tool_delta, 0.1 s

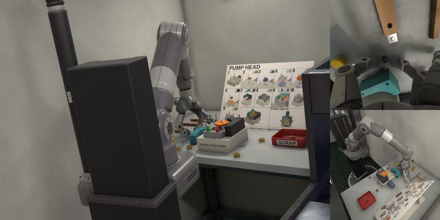R 29 582 1862, 0 100 -1, 85 0 53, 23, tips 0 -25 158, 30 125 157, 0 22 160, -30 125 157. Camera 597, -4 24 97, 99 16 0

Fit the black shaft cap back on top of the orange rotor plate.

R499500505500500500499t500500500i500500500m500500500r500500500
